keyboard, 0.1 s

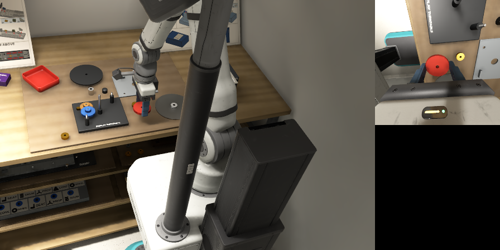R -37 905 981, 0 100 -1, -35 0 94, 57. Base. Camera 981, 9 70 71, 99 -13 0

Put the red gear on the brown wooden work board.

> d4 f12 s1 x10
